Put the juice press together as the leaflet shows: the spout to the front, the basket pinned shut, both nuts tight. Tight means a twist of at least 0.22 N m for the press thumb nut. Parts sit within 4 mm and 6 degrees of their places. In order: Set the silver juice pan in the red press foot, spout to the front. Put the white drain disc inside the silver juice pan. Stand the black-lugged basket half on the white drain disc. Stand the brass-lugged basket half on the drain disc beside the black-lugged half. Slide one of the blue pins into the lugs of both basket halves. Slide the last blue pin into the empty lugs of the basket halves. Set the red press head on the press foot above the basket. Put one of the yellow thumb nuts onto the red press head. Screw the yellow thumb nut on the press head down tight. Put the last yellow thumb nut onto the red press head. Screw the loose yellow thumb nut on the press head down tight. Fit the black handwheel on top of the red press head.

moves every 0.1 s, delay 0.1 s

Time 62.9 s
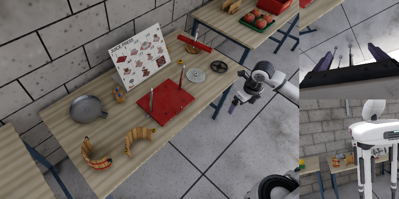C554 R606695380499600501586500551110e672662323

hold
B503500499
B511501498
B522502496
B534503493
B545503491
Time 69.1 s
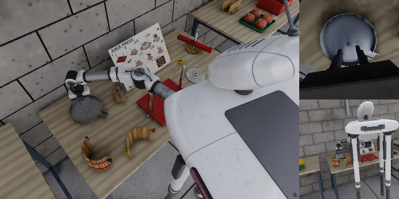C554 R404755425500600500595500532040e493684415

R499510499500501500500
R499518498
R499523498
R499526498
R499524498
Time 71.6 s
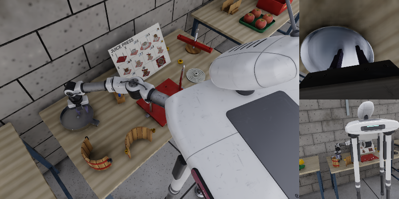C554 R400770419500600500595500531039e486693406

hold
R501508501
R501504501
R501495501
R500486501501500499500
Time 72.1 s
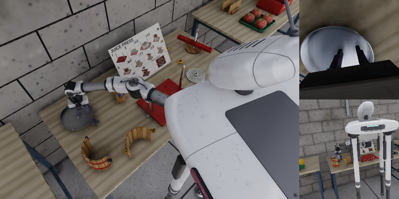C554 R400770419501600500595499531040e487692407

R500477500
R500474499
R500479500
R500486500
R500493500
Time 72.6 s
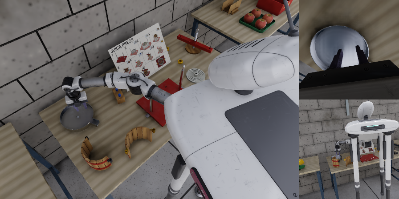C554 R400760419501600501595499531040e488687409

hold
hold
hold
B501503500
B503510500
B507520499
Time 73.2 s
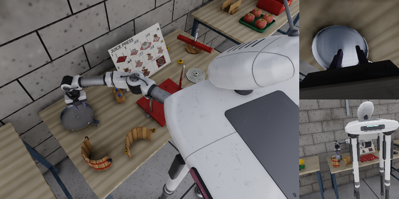C554 R399759419501600501595499531040e487686409

B510527499
B511528499
B509522499
B505512499
hold
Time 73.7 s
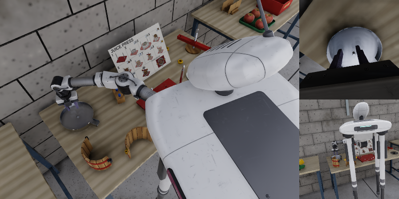C554 R386759419502600501595498531040e474686409

hold
hold
hold
hold
hold
R502495498
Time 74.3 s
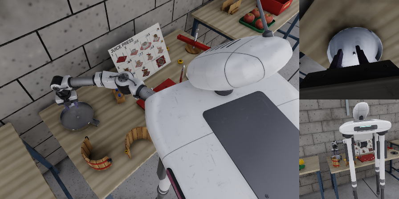C554 R387759419501600501595498531040e475686409

R503490495
R506486490
R509485486500500501500
R511487485
R511492485499500501500
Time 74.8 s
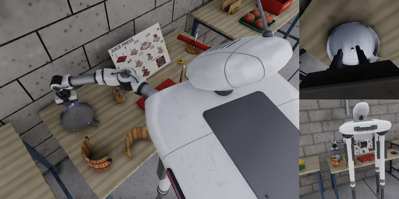C554 R389754415501600501595499530040e478682413

R508501487
R505507492
R502509496
R501506499
R500503500
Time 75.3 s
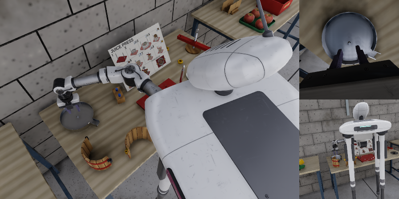C554 R393754410500600500595500531040e482681417

hold
R500501500
hold
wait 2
R500504500
R500510500
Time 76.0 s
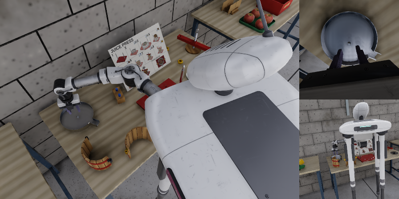C554 R393755410500600500595500530040e482682417

R500518500
R500524500
R500526500
R500524500
R500518499
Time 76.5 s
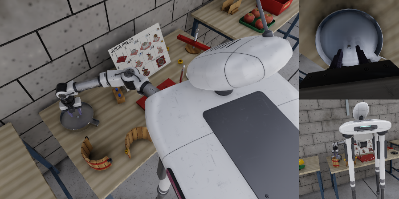C554 R393764410500600500595500530040e481687416

R500512499
hold
R500502501
hold
hold
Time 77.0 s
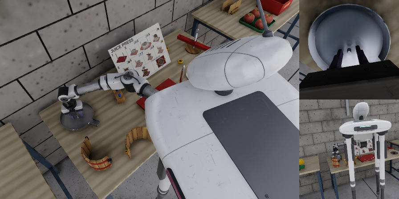C554 R393770410500600500595500530040e481690415

R500499500500500500460
hold
hold
hold
hold
hold
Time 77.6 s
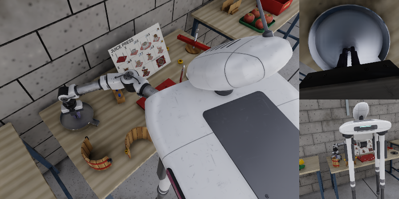C554 R393770410500600500595500530012e481690415

hold
R500497500
R501492500
R505482501500501500500
R512472503
R524463505500502500500
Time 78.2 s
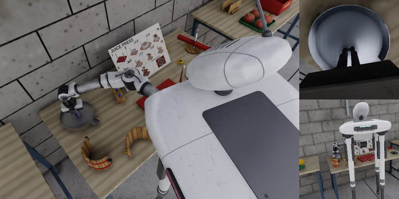C554 R394765410500600500595500530012e482688416

R535459508500503499500
R545456510500504499500
R551456511499504500500
R554455512499504500500
R555455512499504499500
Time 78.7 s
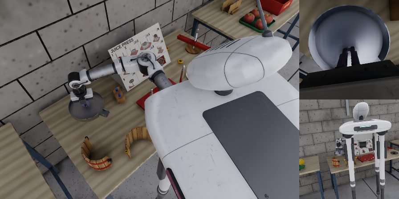C554 R415745415499600500597501524012e500674430

R554455512500505499500
R554456512500505499500
R554455512500504499500
R555455512499504499500
R554455512499505500500
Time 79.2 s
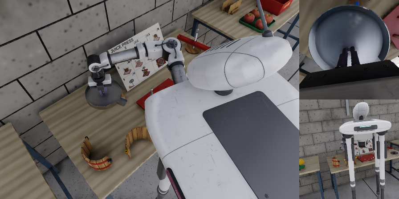C554 R442722421500600500599500517012e528660438

R555456512500505500500
R555457512500504500500
R556460512500504499500
R558467513499504499500
R561476514499505500500
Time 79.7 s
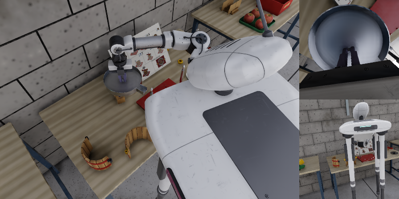C554 R470702428500600501600500509012e557649435

R565485515499505500500
R568492515500505499500
R569497515500504499500
R568499515500504500500
R565503514499504500500
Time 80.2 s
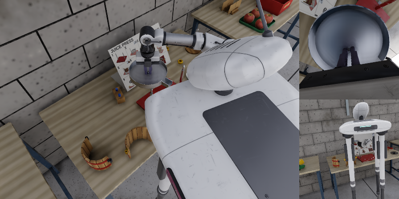C554 R504697435500600500600500502012e589651424

R559509513499505500500
R546522510499505500500
R533536508500505500500
R518552504500504499500
R508562502500504499500
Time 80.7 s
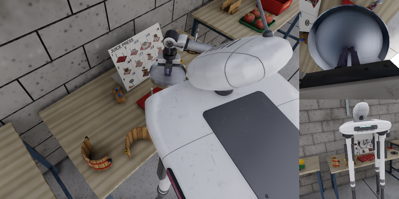C554 R528709441500600500600500493012e611662410

R502567500500504500500
R501568500500504500500
R501565499500504500500
R500559499500503500500
R500548499500502500500
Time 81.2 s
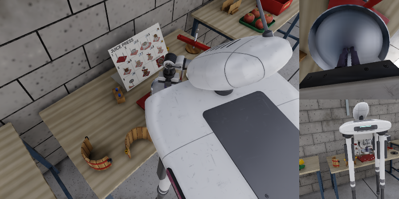C554 R529743441501600500599500486012e613678410

R500536500500502500500
R500522500
R500511500
hold
hold
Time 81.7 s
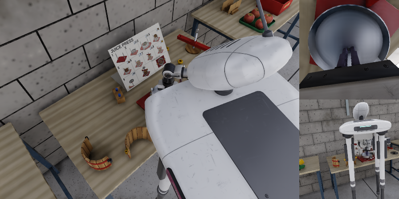C554 R529757441500600500599500484012e613687410

hold
hold
R500499500
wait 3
R499499500
R498501500
R497503500
R497504501
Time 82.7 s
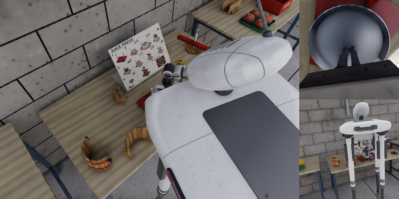C554 R528758441500600500599500484012e613687411

R498504501
R499504500
R500504499
R500505500
R500505500
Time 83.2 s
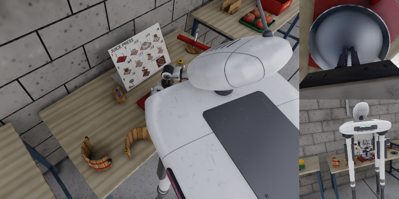C554 R528761441500600500599500484012e612689411

R500505500
R500504500
R500504500
R500505499
hold
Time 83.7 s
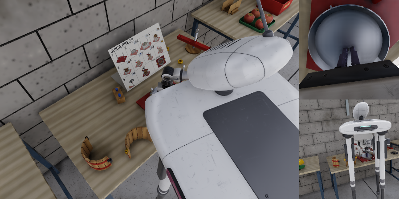C554 R528764441500600500599500484012e612690411

R500499500
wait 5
R500499500500500500540
R500500500500500500540
R500500499500500500540
R500500499500500500540
R500500500500500499530
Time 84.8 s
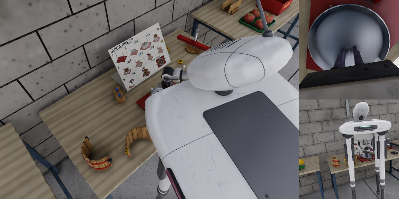C554 R528764441500600500599500484031e612690411

hold
hold
R500498500
R500494500
R500487500
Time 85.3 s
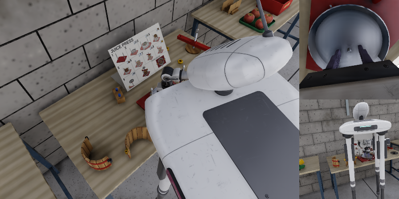C554 R528763441501600500599499484054e611690412

R499480501
R498470506500501501500
R496462513500502501500
R494454521500503500500
R491450529500504500500
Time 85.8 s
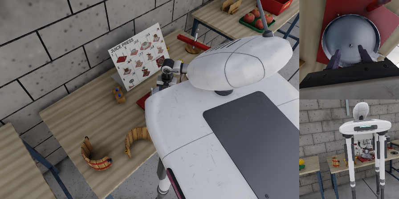C554 R527749445500600500598500482054e611683412

R493450535499506500500e485479514
R498455539499506500500e486481512
R509465541500506500500e491486507
R522475544501506500500
R534487546500506500500
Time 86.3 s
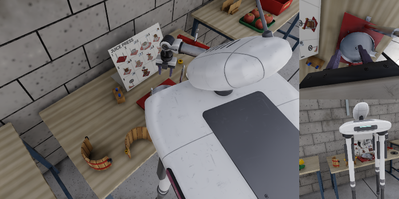C554 R527727464500600500596500473054e605672418

R542495548500506500500
R547501546500506500500
R550505543501506499500
R551511538501506499500
R552519531501506499500
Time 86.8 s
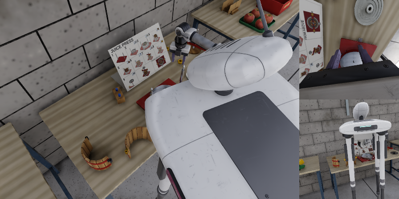C554 R549726487500600500593500463054e606672418

R553529522500506500500
R554536514500506500500
R550539508500506500500
R543538506501505499500
R531534504501504499500
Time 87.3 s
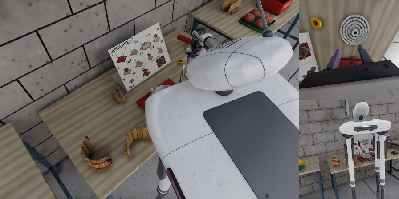C554 R575742496500600499588500453054e610679414

R521529503
R511520502
R505513500
R501506500
hold
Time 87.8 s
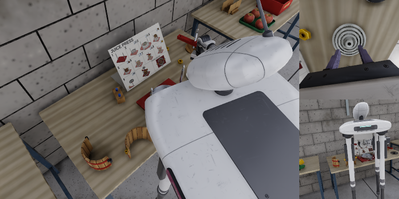C554 R583753497500600500587500451054e611686412

hold
R499501500
R500504500
R500509500500501500500
R501516501
R501522501
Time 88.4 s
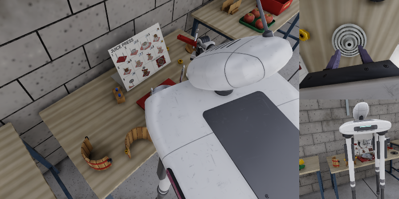C554 R583755498500600500587500451054e611687412

R501525500
R500523500500500501500
R500517500
R500511500
R500505500
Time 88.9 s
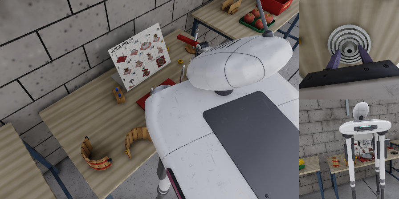C554 R583766498499600500587500450054e610692413

hold
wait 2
R500499500500500500460
R500499500500500500460
R500500500500500500460
hold
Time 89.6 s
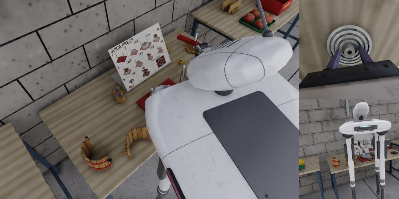C554 R583767498500600500587500450054e610693413

hold
R500500500500500500460
R500500500500500500471
hold
R500498500
R500495500
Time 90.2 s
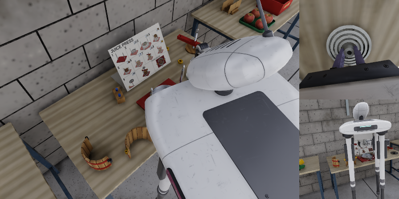C554 R583767498500600500587500450028e610693413

R497489500500499500500
R491483500500498500500e500494501
R481478500500495500500e498493503
R468477499500492500500
R455477499500489500500
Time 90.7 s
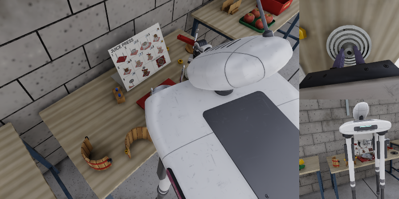C554 R578760498500600500589500454028e610691413

R445480499500486500500
R438480499500484500500
R436481499500483500500
R436482497500483500500
R437483493500483500500
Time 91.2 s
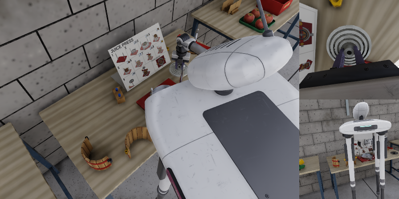C554 R549750497500600500598500479028e601685422

R440486487500484500500
R444489479500484500500
R452494469500484500500
R462498459500483501500e500503500
R477502451499483501500
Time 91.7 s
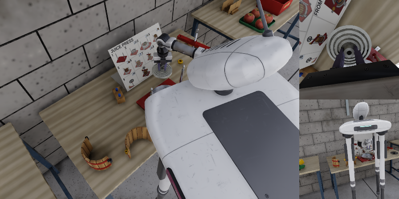C554 R520744486501600501600499509028e591681429

R493504446499484500500
R508506442499484500500
R518508440499484500500
R523509443499484500500
R522511449499486500500e530505472
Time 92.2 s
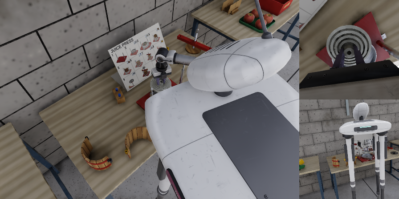C554 R521747457500600501593499537028e601682422

R518513460499489500500e524508476
R512515472499493500500
R507513484499496500500
R503510493
R501506499
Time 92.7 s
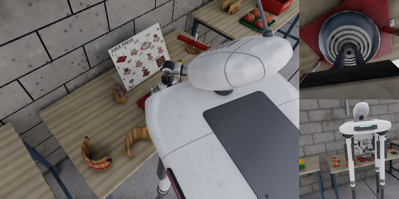C554 R528754441500600500586500551028e612685412

hold
R500500500
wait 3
R501501500
R501503500
R501505500
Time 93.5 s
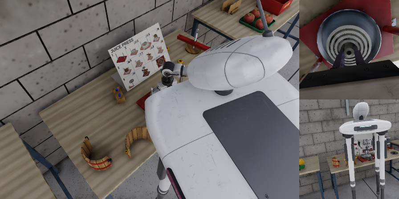C554 R528755441500600500586500550028e612686411

R500506501
R500506500
R500505500
R500505500
R500506500
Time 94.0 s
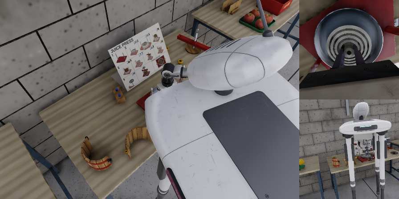C554 R528758441500600500586500550028e612687411

R500506500
R500506500
R500505500
R500504500
R500502500
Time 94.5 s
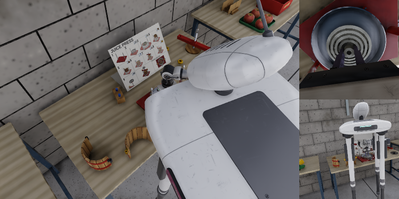C554 R528761442500600500586500550028e612689411

hold
hold
R500500500
hold
hold
hold
R500500500500500500526
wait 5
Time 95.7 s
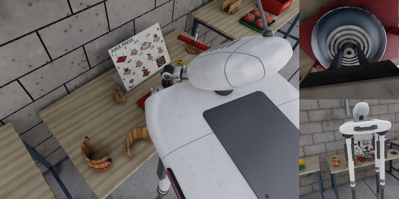C554 R528761442500600500586500550047e612689411

hold
R500497500
R500493500
R498485500
R494476499500499500500
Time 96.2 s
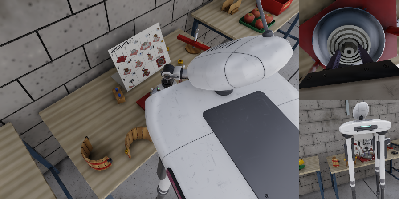C554 R528759442500600500586500550054e612688411

R486466500501498500500
R478460500500497500500
R468456499500496500500
R461454498500495500500
R456456494500494500500e463482529
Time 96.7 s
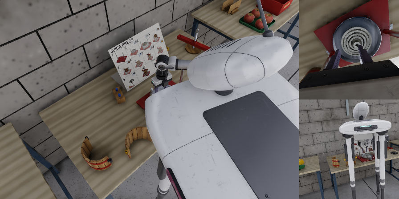C554 R517740441500600500584500555054e606679417

R455462488500494500500
R454472478500494500500
R454481470500494500500
R454491461500494500500
R454497455500494500500
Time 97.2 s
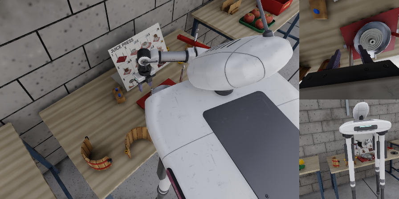C554 R494725431501600501577499563054e586670431

R454500452500494500500
R454501451500494501500
R455501451500494501500
R455501452500493500500
R454500452499493500500
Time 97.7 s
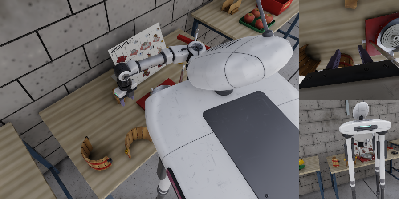C554 R469725403501600501569499572054e550666441

R454500451499494501500
R455500450500494501500
R457501449500494500500
R461501447500494500500
R465500445500494501500
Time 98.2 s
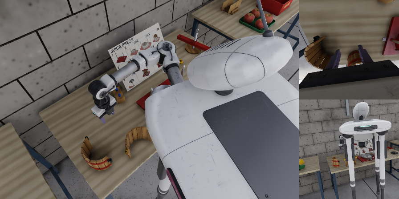C554 R448725380501600501562499579054e521664437

R470500442500494501500
R473500439500494501500
R475501439500494500500
R477502442499494500500
R480505449499495501500
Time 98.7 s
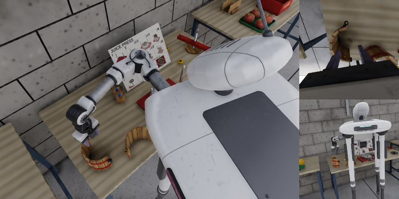C554 R434725349501600501553498585054e491663422

R484508459500496501500
R489511473500497501500
R494512484
R498511494
R499507498
